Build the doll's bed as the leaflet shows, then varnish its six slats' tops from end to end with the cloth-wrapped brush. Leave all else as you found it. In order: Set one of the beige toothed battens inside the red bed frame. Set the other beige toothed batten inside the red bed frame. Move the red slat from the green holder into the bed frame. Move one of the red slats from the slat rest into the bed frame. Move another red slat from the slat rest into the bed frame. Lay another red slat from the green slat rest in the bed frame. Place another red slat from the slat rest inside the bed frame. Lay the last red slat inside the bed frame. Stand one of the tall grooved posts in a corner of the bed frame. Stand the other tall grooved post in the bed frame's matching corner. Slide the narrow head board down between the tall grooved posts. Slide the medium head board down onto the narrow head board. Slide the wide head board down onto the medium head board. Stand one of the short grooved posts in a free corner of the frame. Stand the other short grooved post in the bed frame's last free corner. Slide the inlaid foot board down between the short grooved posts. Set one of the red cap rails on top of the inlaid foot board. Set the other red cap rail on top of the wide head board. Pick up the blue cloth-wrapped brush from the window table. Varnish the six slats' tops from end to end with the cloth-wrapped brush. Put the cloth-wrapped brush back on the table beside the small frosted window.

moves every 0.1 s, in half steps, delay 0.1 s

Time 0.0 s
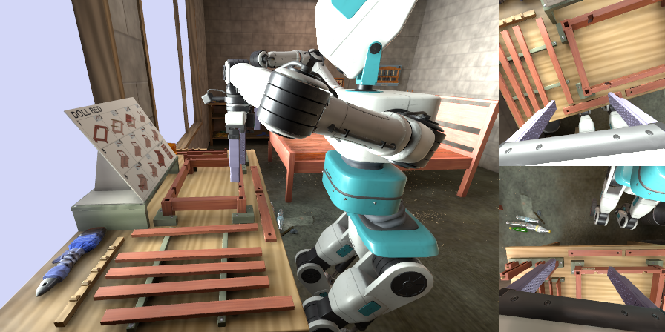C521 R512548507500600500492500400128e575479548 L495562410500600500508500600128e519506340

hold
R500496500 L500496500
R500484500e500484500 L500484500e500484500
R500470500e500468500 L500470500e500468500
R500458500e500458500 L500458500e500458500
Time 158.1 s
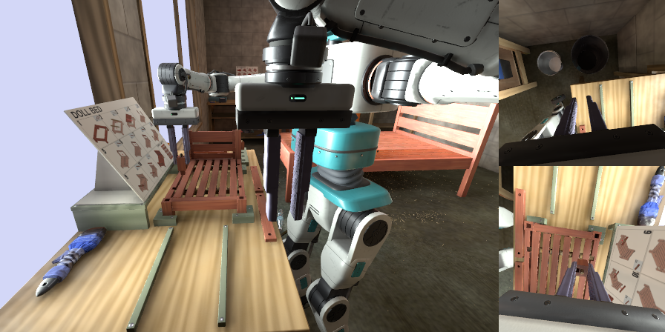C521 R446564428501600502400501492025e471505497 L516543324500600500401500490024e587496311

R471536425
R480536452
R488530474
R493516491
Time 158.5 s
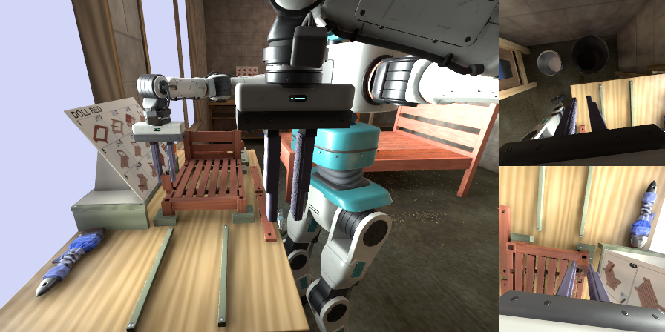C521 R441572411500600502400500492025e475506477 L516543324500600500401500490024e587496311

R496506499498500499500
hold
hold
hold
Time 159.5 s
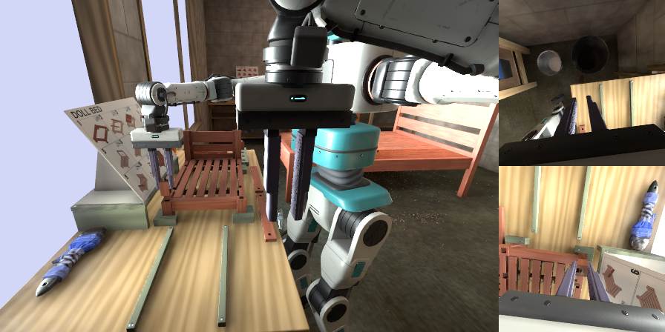C521 R440575410500600501400500492025e475508476 L516543324500600500401500490024e587496311

R500520500
R500520500
R500514500
hold
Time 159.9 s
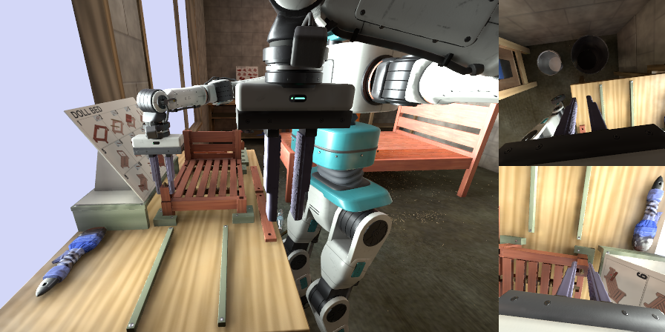C521 R440580410500600500400500492025e475511476 L516543324500600500401500490024e587496311

hold
R500502500500498500519
hold
hold
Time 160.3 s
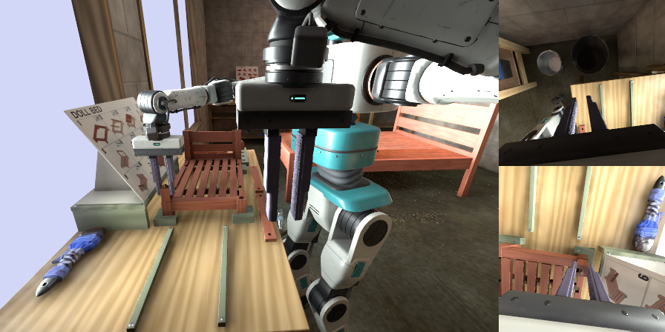C521 R440581410500600501400500491025e475511476 L516543324500600500401500490024e587496311

hold
hold
hold
R500496500
R500478500
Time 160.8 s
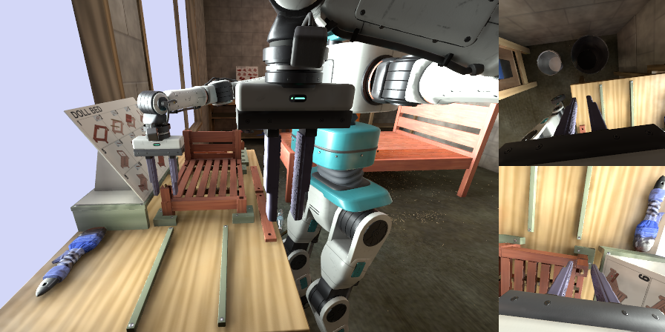C521 R440581410500600501400500491044e475511476 L516543324500600500401500490024e587496311

R500454500
R501434503500502500500
R502424507500504500500
R507420522500512500500
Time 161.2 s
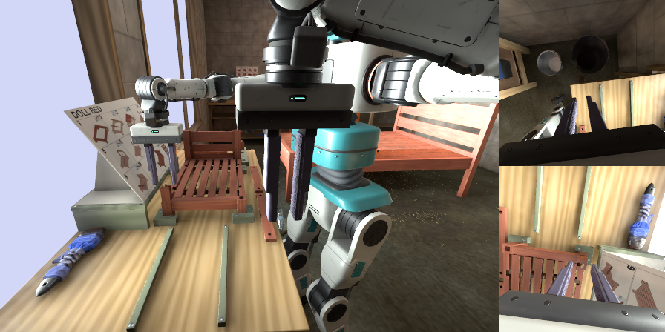C521 R440572411500600500400500491044e475506477 L516543324500600500401500490024e587496311

R512422541500522500500
R518436566500534500500
R525452588501544498500
R530468603501552498500
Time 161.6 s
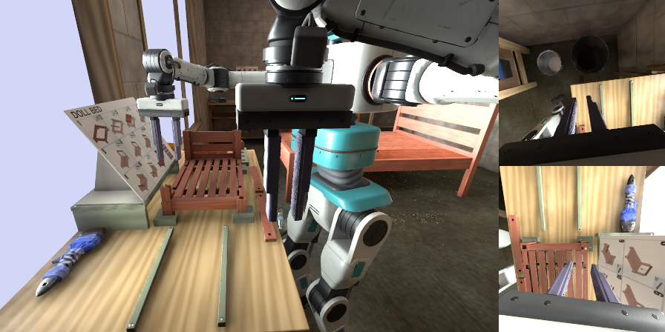C521 R443555422499600500401499512044e471500488 L516543324500600500401500490024e587496311

R531474612501556498500e499486617 Le500502500
R534478615501560498500e509480619
R535478618501560498500
R535480618501560498500
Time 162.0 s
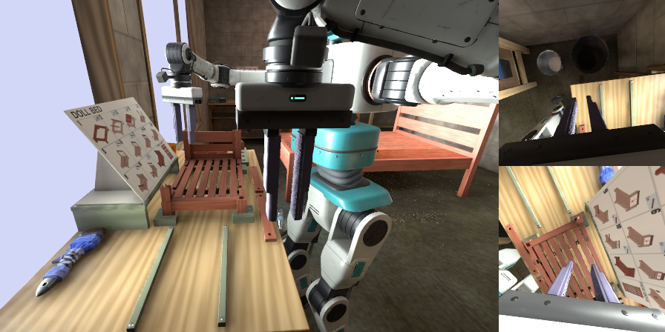C521 R449549443499600500412499547044e471497513 L516543324500600500401500490024e587496311

R533478617501560496500
R533478617501560496500
R533480617501562498500
R535484618501562498500
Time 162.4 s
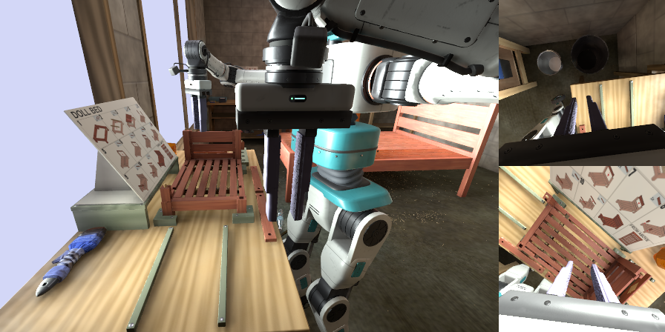C521 R457544472499600500446500584044e479496538 L516543324500600500401500490024e587496311

R534490620501560498500
R534500620501560498500
R534510620501562498500
R533518617501560498500
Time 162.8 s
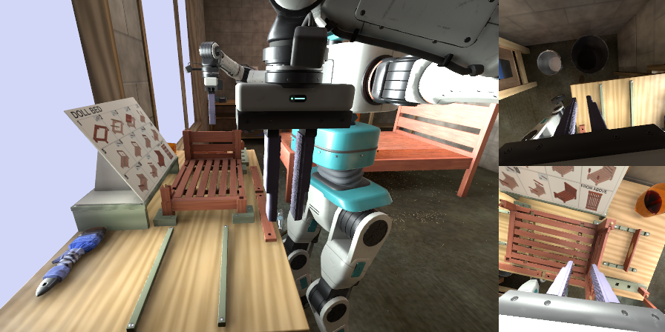C521 R465542497499600499490500599044e496497559 L516543324500600500401500490024e587496311

R532526614501558498500
R533534613503558499500
R533540613503558499500
R531544610501556498500
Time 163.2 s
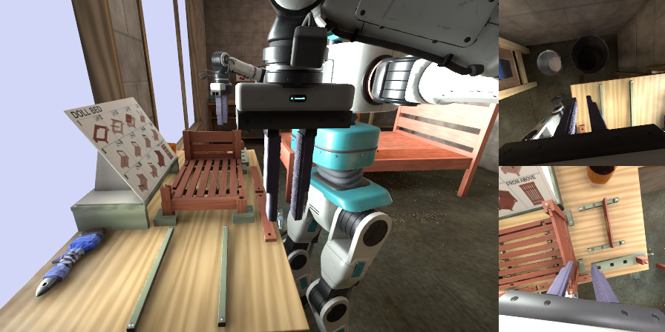C521 R472549523500600500534500594044e520497574 L516543324500600500401500490024e587496311

R531546610501556498500e606492520
R531544610502556501500e598498511
R529544611502556501500
R531544610500556500500
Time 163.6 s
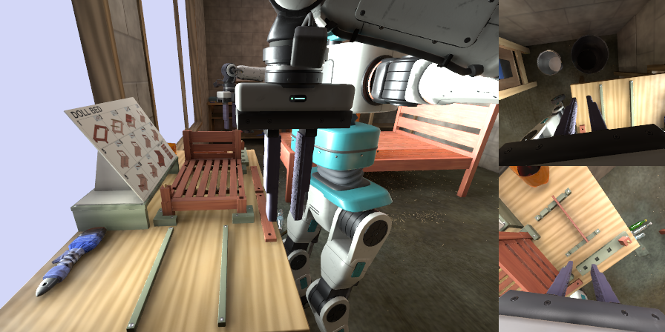C521 R479559547500600500570500571044e544496579 L516543324500600500401500490024e587496311

R531546610502556501500
R530544607502554501500e552496494
R531544606502554501500e541502494
R528540596502548501500e527506495
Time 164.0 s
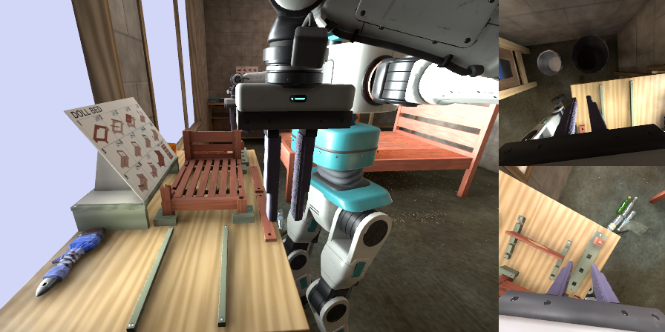C521 R486569571500600500593500536044e559494578 L516543324500600500401500490024e587496311

R523536581502540501500
R514534554502526501500
R507530528500514500500
R502518511500506500500
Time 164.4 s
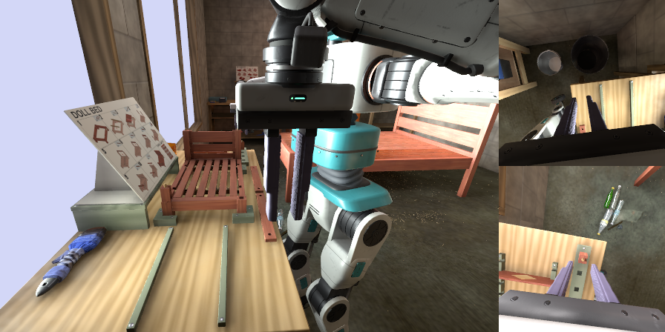C521 R490576585500600500599500511044e564495577 L516543324500600500401500490024e587496311

hold
hold
hold
hold
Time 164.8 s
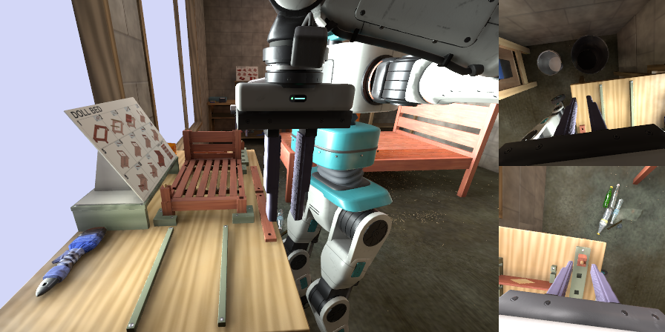C521 R490578587500600500600500508044e563495578 L516543324500600500401500490024e587496311

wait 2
R500518500500498500500
R500538500
R500552500500496500500
R500554500e490514503
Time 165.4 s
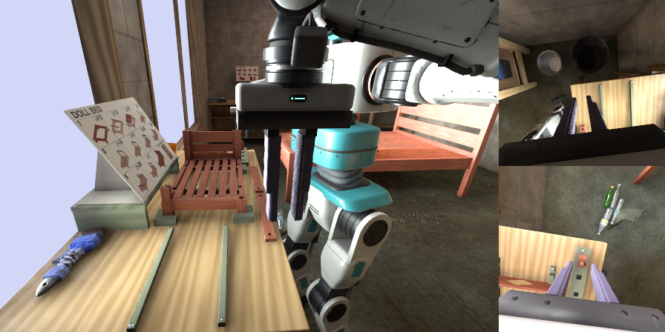C521 R490581587500600500600500509044e562495578 L516543324500600500401500490024e587496311

R500544500
R500532500
R502518501
R500506500
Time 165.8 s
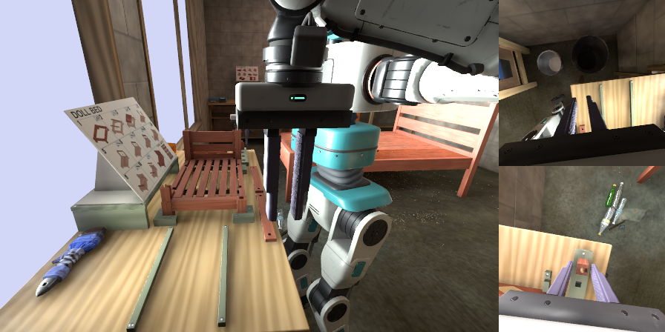C521 R490592587500600500599500511044e560497578 L516543324500600500401500490024e587496311

hold
hold
R500500500501500498460
R500500500500500500460
R500498500500500500460
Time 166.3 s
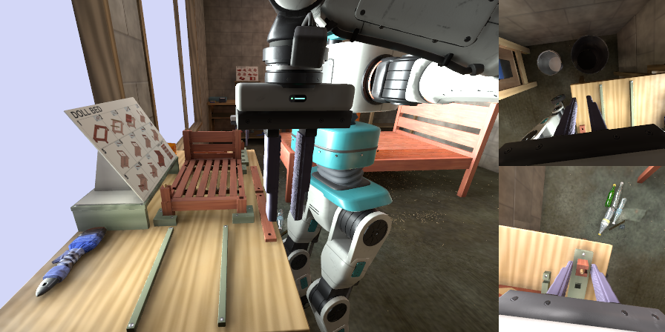C521 R490593587500600500599500511044e559497578 L516543324500600500401500490024e587496311

hold
R500500500
R500502500500500500472
hold
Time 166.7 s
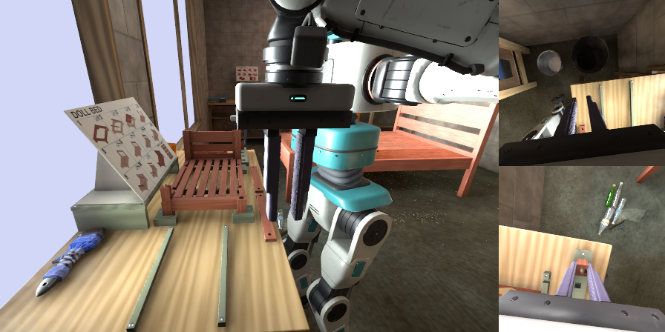C521 R490593587500600500599500511025e560497578 L516543324500600500401500490024e587496311

hold
R500488500
R500466500500498500500
R500442489500494500500
R502424471500486500500e521488495
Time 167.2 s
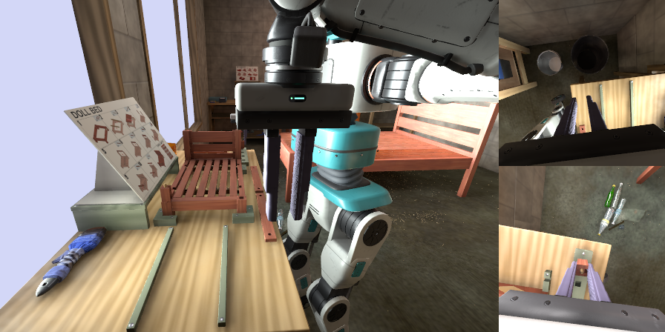C521 R490589587500600500599500511025e561496578 L516543324500600500401500490024e587496311

R502414449500474500500e526494495
R503410430500464500500e517494496
R503410418498458499500e510490497
R504410414499456497500e500490500
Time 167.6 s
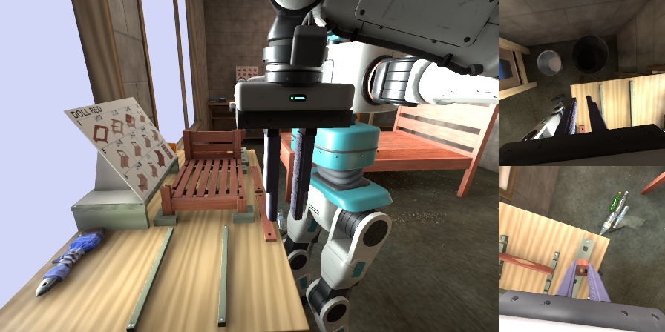C521 R491571577499600501596500529025e566494577 L516543324500600500401500490024e587496311

R503412412499454497500e486496503
R503416407499452497500e472500507
R502422403498450499500e461496507
R504430399498448499500e456474505
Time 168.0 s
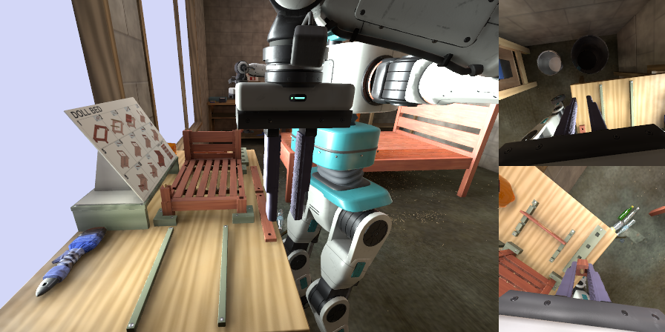C521 R491554560500600501583500556025e563493577 L516543324500600500401500490024e587496311

R498444392499444497500e436468506
R488458391497440497500e404498507
R474470392497438497500e373524502
R464482390498438499500e354528486
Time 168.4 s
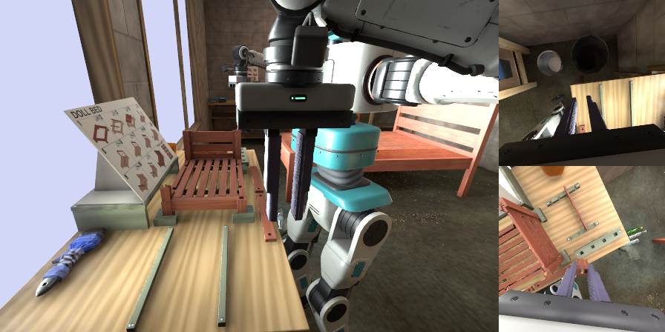C521 R491539535500600501549499587025e549490579 L516543324500600500401500490024e587496311

R467492383498440499500
R475498379498442499500
R484500377498446499500
R498500375498446499500e367524416 Le499500502
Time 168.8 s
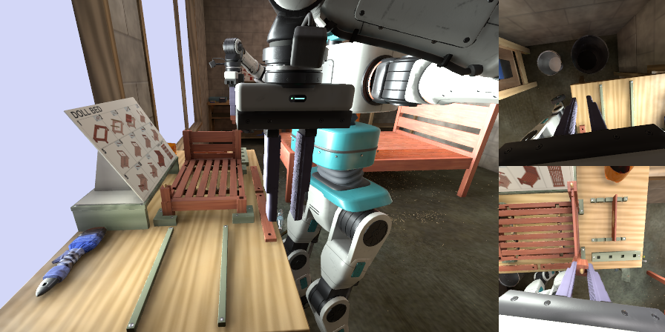C521 R484536510500600501505499600025e515497572 L516543324500600500401500490024e587496311

R510500376498446499500
R525500377498444499500
R537502384498442499500e432440419
R545500391498440499500e455404432 Le501498498
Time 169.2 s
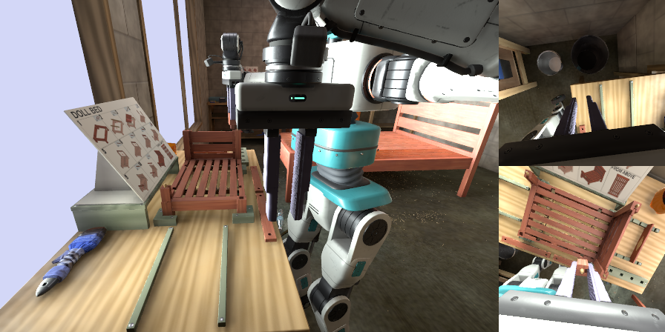C521 R486536483500600501464499593025e487502550 L516543324500600500401500490024e587496311

R548496390496436499500e455420410
R534498391498438499500e452462394
R518504389496440499500e464472392
R509506386496440499500e474474388
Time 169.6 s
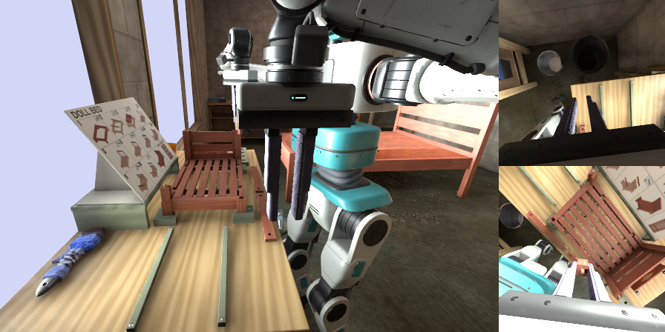C521 R494536463500600502431499572025e476487530 L516543324500600500401500490024e587496311

R506510387498442499500
R505520391498444499500
R504534399496448499500
R501546411496454499500
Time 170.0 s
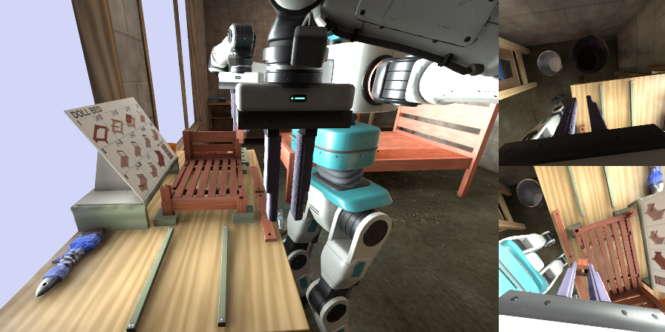C521 R496538439500600502406499535025e472484505 L516543324500600500401500490024e587496311

R500556427496462500500
R500566442497470501500
R501572458498478499500
R500574470498486499500
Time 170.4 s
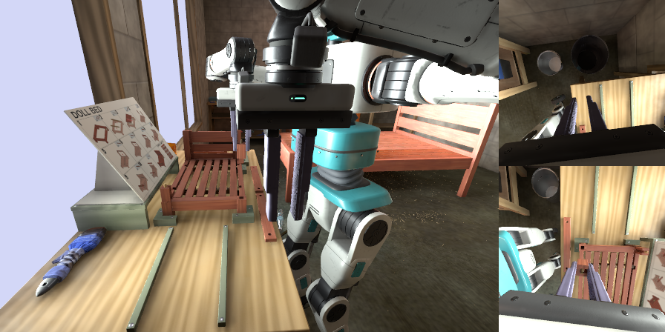C521 R497551420500600501400500500025e472491489 L516543324500600500401500490024e587496311

R499572480498490499500
R498568489
R500560496
R501550498
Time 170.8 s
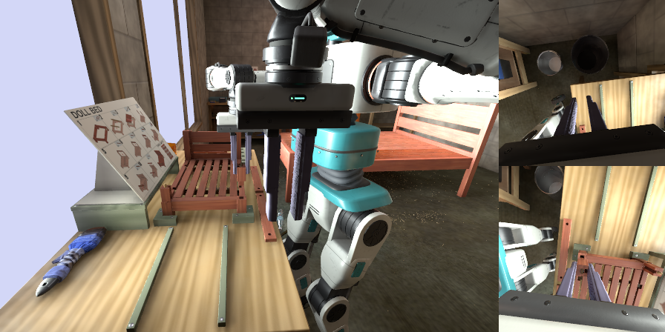C521 R497567415500600501400501492025e472500485 L516543324500600500401500490024e587496311

R500532500
R500514500
hold
R499500502500498500500
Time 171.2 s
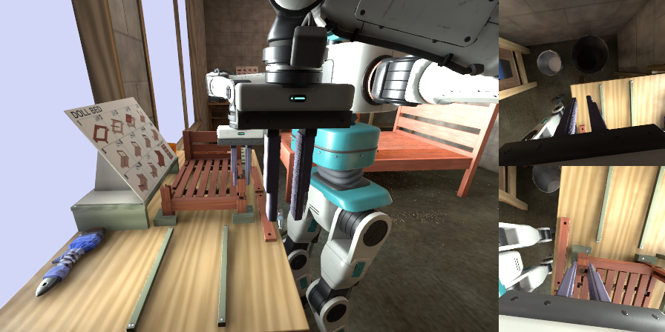C521 R497574415500600501400500492025e472504485 L516543324500600500401500490024e587496311

hold
R500498500
hold
hold
hold
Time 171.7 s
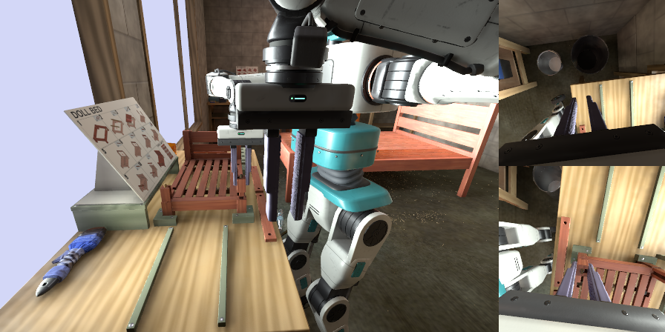C521 R497574415500600501400500491025e472504485 L516543324500600500401500490024e587496311

R502508501
R501518503
R501522503
R500520500
R500520500
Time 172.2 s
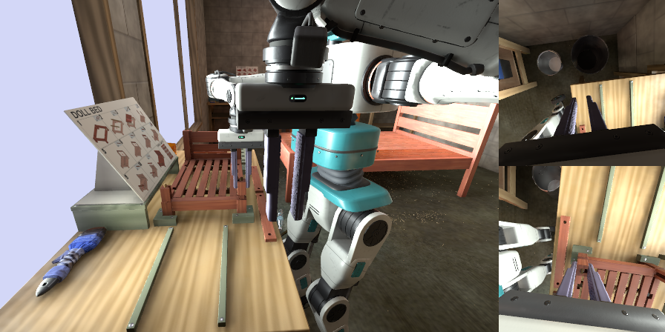C521 R497577415500600501400500491025e472505485 L516543324500600500401500490024e587496311

R500518500
hold
hold
R500500500
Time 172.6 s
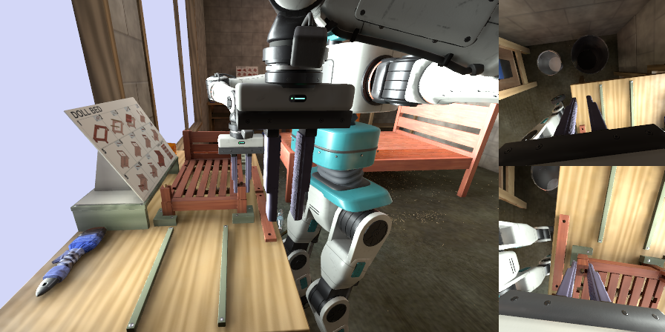C521 R497581415500600501400500491025e472507485 L516543324500600500401500490024e587496311

hold
R500500500500500500517
hold
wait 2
R500496500
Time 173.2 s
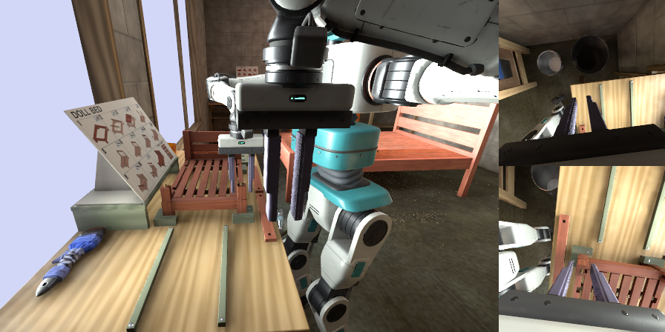C521 R497581415500600501400500491042e472507485 L516543324500600500401500490024e587496311

R500476500
R500454500
R499436502500502500500
R495424507500504500500
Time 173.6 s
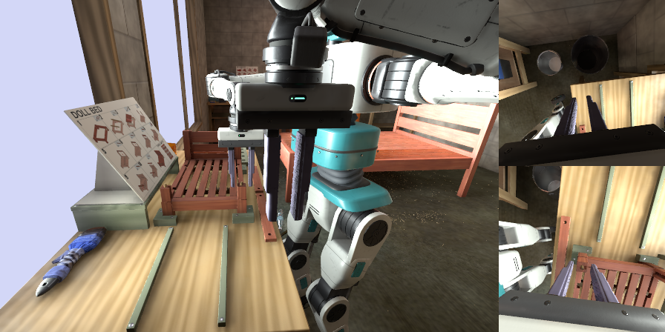C521 R497575415500600501400500491042e472504486 L516543324500600500401500490024e587496311

R490420522500508500500
R482424542500514500500
R471438570500522500500
R462456590500530500500
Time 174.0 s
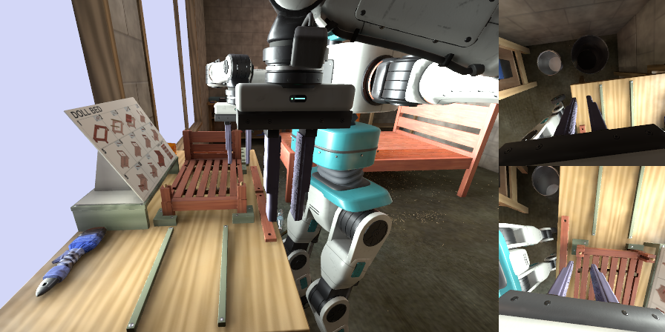C521 R494557422500600500400500500042e471496491 L516543324500600500401500490024e587496311

R457470603500534500500
R454478611503536499500
R453482613503536499500e523490620
R453482613503536499500
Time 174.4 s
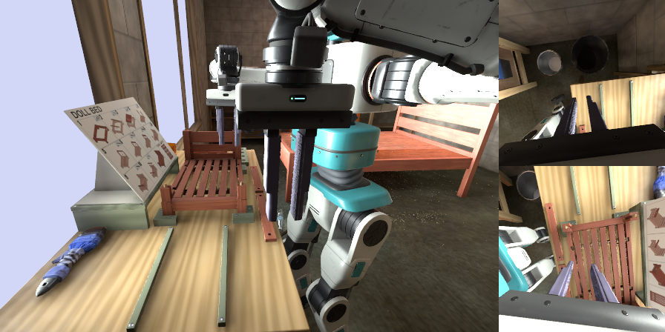C521 R485550445500600499403500526042e472493515 L516543324500600500401500490024e587496311

R453482615502538501500
R453482615502538501500
R452480612502536501500
R452480612503536499500
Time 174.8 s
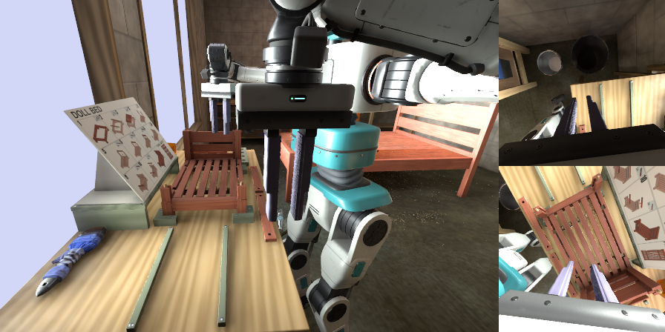C521 R474546470500600499415500552042e481493541 L516543324500600500401500490024e587496311

R453482613503536499500
R453482613502536501500
R452488612502538501500
R452496612502538501500
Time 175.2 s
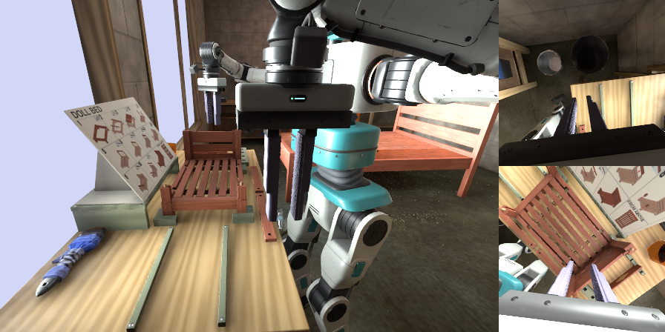C521 R464542495500600500432501573042e495494558 L516543324500600500401500490024e587496311

R452510612502536501500
R455526609502536501500
R457546603502534501500
R459560598502532501500
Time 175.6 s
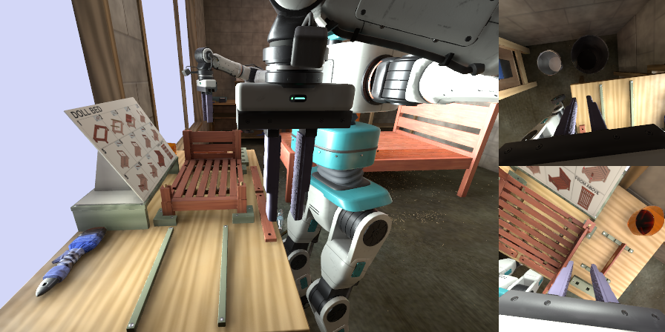C521 R454546519501600499455501589042e506497567 L516543324500600500401500490024e587496311

R462574590502530501500
R465586581501526503500
R467592577501524503500
R468590573501524503500
